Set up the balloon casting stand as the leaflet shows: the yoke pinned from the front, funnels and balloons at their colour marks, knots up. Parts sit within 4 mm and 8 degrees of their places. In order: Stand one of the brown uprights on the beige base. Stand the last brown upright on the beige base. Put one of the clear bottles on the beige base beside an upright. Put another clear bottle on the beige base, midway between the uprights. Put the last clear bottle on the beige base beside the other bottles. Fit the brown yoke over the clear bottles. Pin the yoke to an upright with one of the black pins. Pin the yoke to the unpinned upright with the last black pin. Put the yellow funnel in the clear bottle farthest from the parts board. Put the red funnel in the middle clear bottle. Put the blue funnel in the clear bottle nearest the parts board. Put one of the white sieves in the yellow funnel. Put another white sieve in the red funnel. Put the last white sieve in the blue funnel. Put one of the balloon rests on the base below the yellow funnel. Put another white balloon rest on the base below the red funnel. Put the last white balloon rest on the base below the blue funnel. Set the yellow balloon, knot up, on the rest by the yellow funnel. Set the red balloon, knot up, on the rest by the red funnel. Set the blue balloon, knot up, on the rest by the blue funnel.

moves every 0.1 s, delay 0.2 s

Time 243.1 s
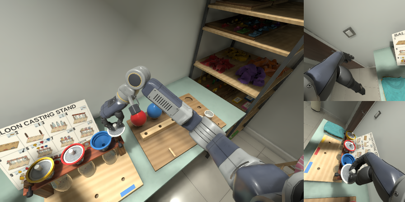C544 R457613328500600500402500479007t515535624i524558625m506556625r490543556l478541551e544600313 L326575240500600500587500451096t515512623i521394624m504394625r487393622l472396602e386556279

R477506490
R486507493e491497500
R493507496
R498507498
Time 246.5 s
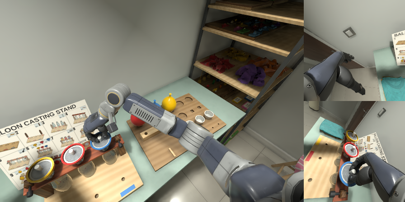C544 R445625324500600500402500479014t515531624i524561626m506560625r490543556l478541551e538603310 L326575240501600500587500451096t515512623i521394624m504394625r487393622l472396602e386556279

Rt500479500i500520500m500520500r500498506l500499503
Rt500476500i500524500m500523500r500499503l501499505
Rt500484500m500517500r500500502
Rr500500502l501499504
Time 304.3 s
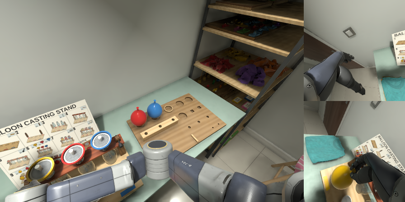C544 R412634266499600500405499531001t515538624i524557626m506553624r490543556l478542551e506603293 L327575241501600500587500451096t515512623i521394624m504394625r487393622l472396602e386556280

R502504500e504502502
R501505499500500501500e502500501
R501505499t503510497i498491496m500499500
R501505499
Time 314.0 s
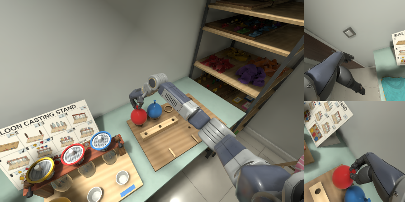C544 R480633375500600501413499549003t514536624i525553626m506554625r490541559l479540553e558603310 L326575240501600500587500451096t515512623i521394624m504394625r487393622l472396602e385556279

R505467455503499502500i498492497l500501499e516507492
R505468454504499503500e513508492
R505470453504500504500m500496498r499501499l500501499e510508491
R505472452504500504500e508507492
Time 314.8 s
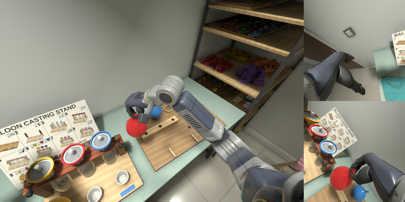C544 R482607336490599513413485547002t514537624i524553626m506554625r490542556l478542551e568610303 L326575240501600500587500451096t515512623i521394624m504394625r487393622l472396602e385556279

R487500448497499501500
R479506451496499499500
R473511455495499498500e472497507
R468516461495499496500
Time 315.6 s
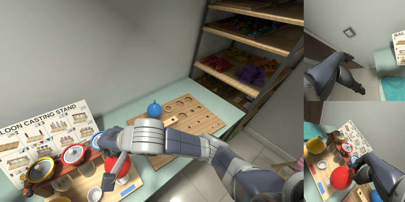C544 R463613297495600503412494548002t514537624i524553626m506554625r490542556l478542551e545611304 L326575240500600500587500451096t515512623i521394624m504394625r487393622l472396602e386556280

R462524478499500498500e468497495
R467522482e474497495
R474519486500500500500e481499494
R483515490
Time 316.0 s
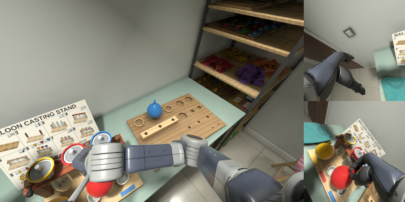C544 R446624286500600500412500547002t514536624i524553626m506553625r490543556l478542551e531610302 L326575240500600500587500451096t515512623i521394624m504394625r487393622l472396602e386556280

R490512494
R496509497
R500507498
R501505499
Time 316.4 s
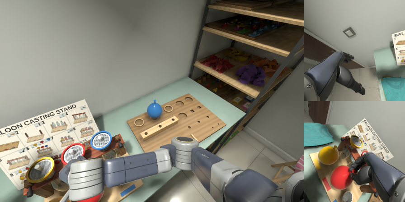C544 R439631283501600500412500547002t514536624i524553626m506553625r490543556l478542551e528611300 L326575240500600500587500451096t515512623i521394624m504394625r487393622l472396602e386556280

R501504500
hold
R502500499
Rt503510497i497491497m500497499
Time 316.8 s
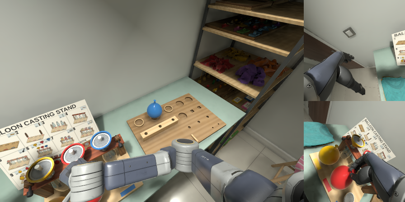C544 R438633283500600500412500547002t514536624i524553626m506553625r490543556l478542551e529612300 L326575240501600500587500451096t515512623i521394624m504394625r487393622l472396602e386556280

hold
hold
R501500499500500501500
R501502499500500503500
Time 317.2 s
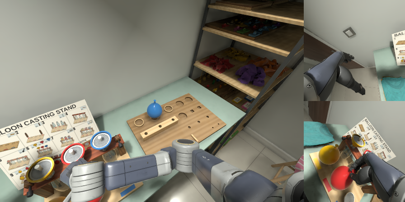C544 R438633283500600500412500547002t515536624i524554626m507553625r490543556l478542551e529612299 L326575240501600500587500451096t515512623i521394624m504394625r487393622l472396602e386556280

R501504499500500503500
R501504499500500503500
R501505499501500503500
R502505500
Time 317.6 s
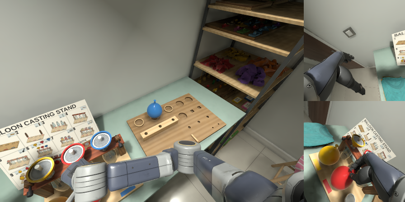C544 R438635283497600500412497547002t515536624i524554626m507553625r490543556l478542551e531614298 L326575240501600500587500451096t515512623i521394624m504394625r487393622l472396602e386556280

R502505499
R501505499
R501504499
hold
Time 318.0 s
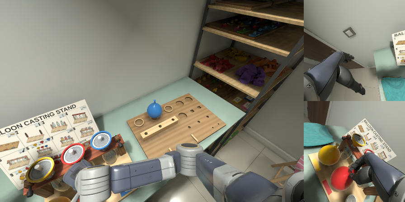C544 R438638283495600501412495547002t515536624i524554626m507553625r490543556l478542551e533616297 L326575240501600500587500451096t515512623i521394624m504394625r487393622l472396602e386556280

hold
hold
R501499499t502506498i499494498m500499499
Rt500501500i500499500m500499500
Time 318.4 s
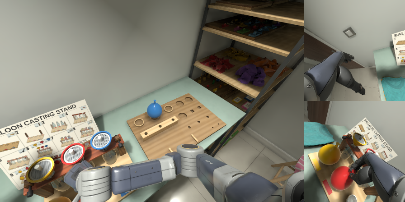C544 R438638283495600501412495547002t515536624i524554626m507553625r490543556l478542551e533616297 L326575240501600500587500451096t515512623i521394624m504394625r487393622l472396602e386556280

Rt500499500i500501500m500501500
Rt500498500i500502500m500503500
Rt500497500i500504500m500504500
Rt500494500i500509500m500508500r500499501l500499501
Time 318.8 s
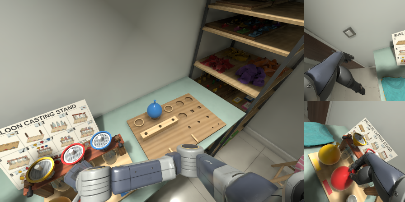C544 R438638283495600501412495547005t515534624i524555626m507554625r490543556l478542551e533616297 L326575240501600500587500451096t515512623i521394624m504394625r487393622l472396602e386556280

Rt500488500i500516499m500516500r500500503l500500503
Rt500492500i499514498r500499504l500499503
Ri499507499m500507500r500497505l501498506
Ri500501500r500497504l501499503
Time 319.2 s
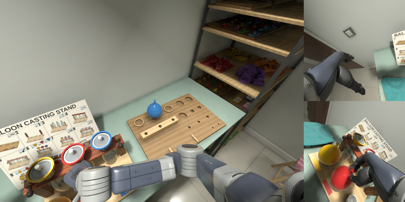C544 R438638283495600501412495547027t514526624i524568626m507567625r490543558l478541553e533616297 L326575240501600500587500451096t515512623i521394624m504394625r487393622l472396602e386556280

Ri500499500r500498504l500500503
Ri500499500r500500502l500500502
Ri500499500r500500502
hold
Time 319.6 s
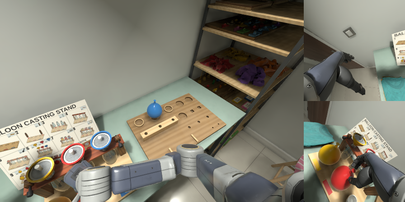C544 R438638283495600501412495547032t514524624i524571625m507571625r490539564l478540557e533616297 L326575240501600500587500451096t515512623i521394624m504394625r487393622l472396602e386556280

R501499499r500501502l501500501
R501498499
R502494499
R502487499l500499500
R504483502
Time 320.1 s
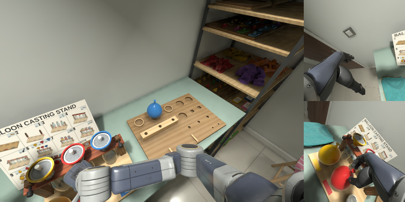C544 R438637283495600501412495547032t514524624i524570625m507570625r490540566l479540559e533616297 L326575240501600500587500451096t515512623i521394624m504394625r487393622l472396602e386556280

R509482507e501492509
R516482514500501500500
R524481523500502500500
R530480529499503499500
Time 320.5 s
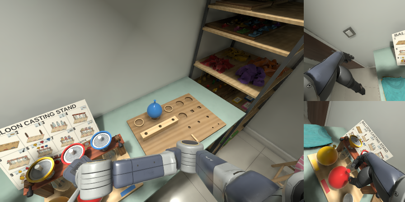C544 R442630286495600501412495548032t514524624i524570625m507570625r490540566l479539559e534613300 L326575241501600500587500451096t515512623i521394624m504394625r487393622l472396602e386556280

R533481533499503499500
R533483536500503499500
R532485537500504499500e527495507
R531488539500504499500
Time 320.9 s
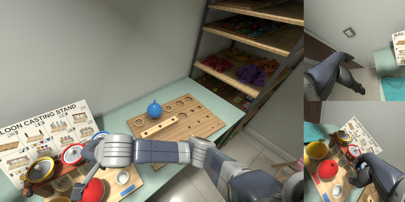C544 R455622301495600500415496552032t514524624i524570625m507570625r490540566l479539559e545613303 L326575240501600500587500451096t515512623i521394624m504394625r487393622l472396602e386556280

R530492541500504499500
R529496542500504499500
R527499543500505499500
R525502544500505500500
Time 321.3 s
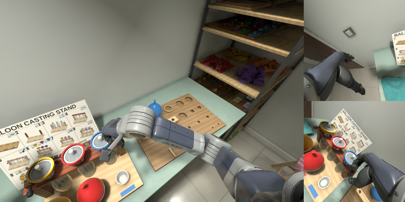C544 R468618319496600500418497557032t514524624i524570625m507570625r490540566l479539559e556612304 L326575240501600500587500451096t515512623i521394624m504394625r487393622l472396602e386556280

R523506545500505500500e517497500
R522509546500504499500
R522509546501504499500
R522509545501505499500
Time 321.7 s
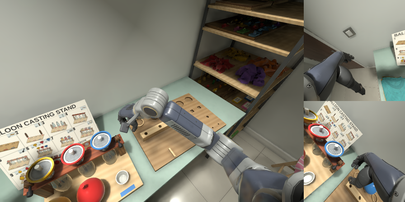C544 R478621339497600500422498563032t514524624i524570625m507570625r490540566l479539559e564611303 L326575240501600500587500451096t515512623i521394624m504394625r487393622l472396602e385556279

R522509545500505500500
R522509545500505500500
R522509545501505499500e504490507
R522509545501504500500e503488509
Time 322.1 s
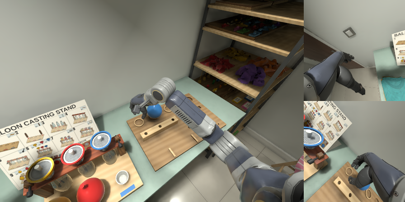C544 R487625359498600500427499568032t514524624i524570625m507570625r490540566l479539559e566609304 L326575240501600500587500451096t515512623i521394624m504394625r487393622l472396602e385556279

R522510545500504500500
R521510545500504500500
R520510544501504500500
R519509540501503500500
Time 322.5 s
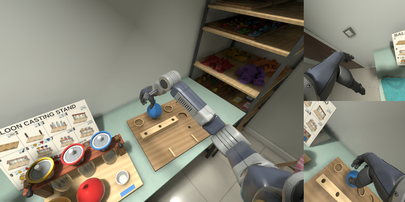C544 R496630380499600499431500572032t514524624i524570625m507570625r490540566l479539559e566603309 L326575240500600500587500451096t515512623i521394624m504394625r487393622l472396602e385556279

R516508532501502500500
R512506524501502499500
R508505516
R506505511501501500500
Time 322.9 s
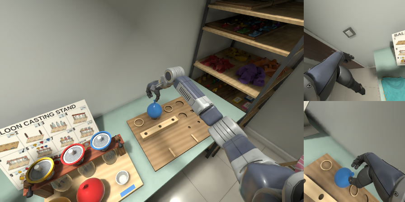C544 R503634395500600499434501575032t514524624i524570625m507570625r490540566l479539559e563598313 L326575240500600500587500451096t515512623i521394624m504394625r487393622l472396602e385556279

R504506505
R502505501
R501504499
R501503499
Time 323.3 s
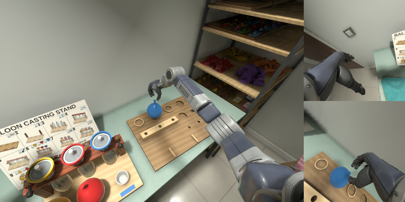C544 R505636398500600500434500575032t514524624i524570625m507570625r490540566l479539559e562597313 L326575240501600500587500451096t515512623i521394624m504394625r487393622l472396602e385556279

hold
hold
hold
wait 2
R502508499
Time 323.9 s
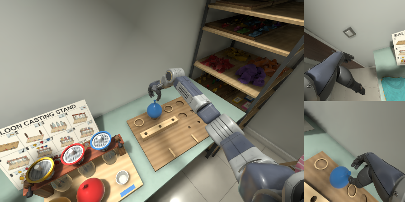C544 R505637398500600500434500575032t514524624i524570625m507570625r490540566l479539559e561598313 L326575240501600500587500451096t515512623i521394624m504394625r487393622l472396602e385556279

R502516499
R501518498
R501514499500500501500
R501508499
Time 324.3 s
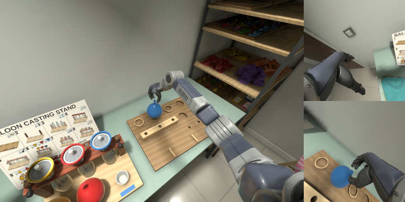C544 R505643398500600500434500575032t514524624i524570625m507570625r490540566l479539559e561600312 L326575240501600500587500451096t515512623i521394624m504394625r487393622l472396602e385556279

R501502499
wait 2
Rt501505500i500496500m500496500
hold
Ri500495500m500496500
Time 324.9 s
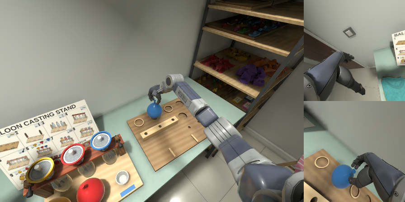C544 R505645398499600500434500575032t515524624i524570625m507570625r490540566l479539559e560600312 L326575240501600500587500451096t515512623i521394624m504394625r487393622l472396602e385556279

Rt500504500i500495500m500496500
Rt500504500i500495500m500496500
Ri500495500m500496500
Rt500504500i500495500m500496500
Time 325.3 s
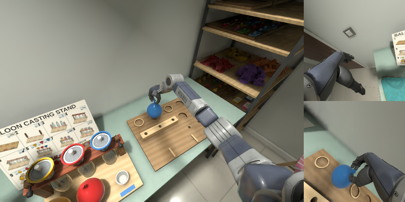C544 R505645398499600500434500575020t515530624i524564625m507565625r490540566l479539559e560600312 L326575240501600500587500451096t515512623i521394624m504394625r487393622l472396602e385556279

Rt500504500i500495500m500496500
Rt500504500i500495500m500495500
Rt500504500i500495500m500495500
Rt499500500i500499500m500495500
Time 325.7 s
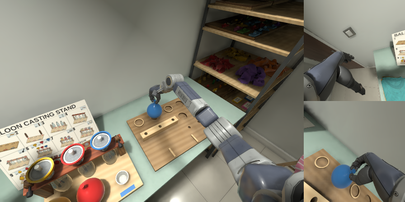C544 R505645398499600500434500575009t515534624i524558626m507559625r490540566l479539559e560600312 L326575240501600500587500451096t515512623i521394624m504394625r487393622l472396602e385556279

Rt500499500m500495500
Rm500495500
Rt500506498i499496499m500500499r500500499
Rt500510497i499495498m499500498r500500497l500501498
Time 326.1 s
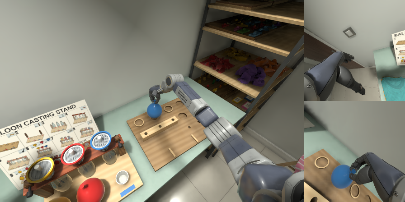C544 R505645398499600500434500575007t515534625i524557626m507554626r490540566l479539559e560600312 L326575240501600500587500451096t515512623i521394624m504394625r487393622l472396602e385556279

Rt500509498i499496499m499500499l501500497
R501495498t501508498i499495499m500498499r500500497l501501497
R501487497t501508498m500497499r500500497l501501498e504494503
R499481491500499500500i499494498m500496498r500500497l500500498
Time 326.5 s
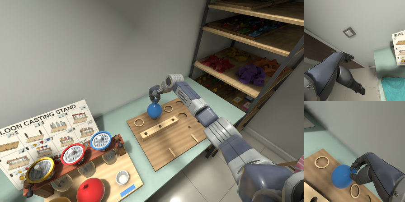C544 R505645398499600500434500575004t515536624i524556626m506555625r490540564l479539557e560600312 L326575240501600500587500451096t515512623i521394624m504394625r487393622l472396602e385556279

R497479480500497500500t502508498r500500497l500500498
R493478469500495500500r500500497l500500498
R491475460500493500500t503510497i499494498m500496498l500501498
R490474455500492500500t503511496i498493497r500501498l500501498
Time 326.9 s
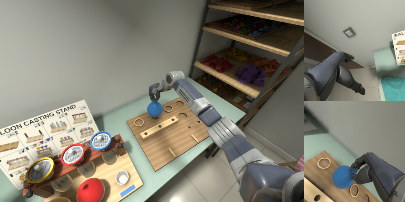C544 R504638392499600500432500573003t514536624i524555626m506554625r490540560l479540554e565601310 L326575240501600500587500451096t515512623i521394624m504394625r487393622l472396602e385556279

R489476453500492500500r500501498l500501498
R489478453499491500500i498492497m499496498e509505494
R489479453499490500500r500501499l500501499e508503495
R489482451499490500500e505504495
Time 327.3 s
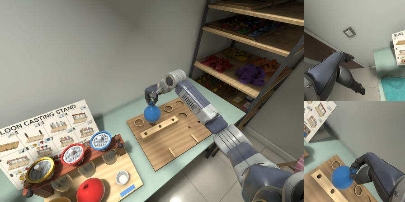C544 R498627373499600501424499565002t514537624i524555626m507554624r490541557l478541552e570606306 L326575240501600500587500451096t515512623i521394624m504394625r487393622l472396602e385556279

R489485450499490500500
R491489449499489500500m500497499r499501499
R492494447499489500500
R494497447499489500500
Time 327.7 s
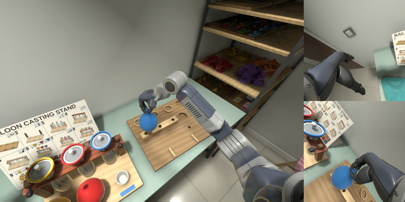C544 R493620352499600501415499553001t514538624i525555626m506553624r490542557l478542551e572609302 L326575240501600500587500451096t515512623i521394624m504394625r487393622l472396602e385556279

R496497447500489500500e503509489
R496498447500490500500
R493499447499490500500
R487502450499490500500i497491496m500498499r500501500
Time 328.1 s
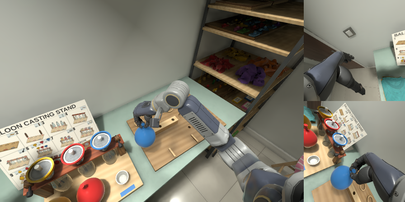C544 R490619330499600501408499539001t514538624i525555626m506553624r490542556l478542551e573614297 L326575240501600500587500451096t515512623i521394624m504394625r487393622l472396602e385556279

R479507454499491499500
R471511461500491499500
R465515470500492500500
R465517478499493501500e480501505
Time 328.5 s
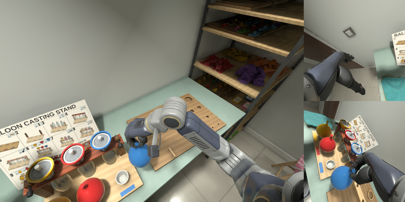C544 R482621309500600500403500525001t514537624i524555625m506553624r490543556l478542551e567617296 L326575240500600500587500451096t515512623i521394624m504394625r487393622l472396602e385556280

R471515485500494501500e484499505
R479513491
R487511494500498501500
R494510497
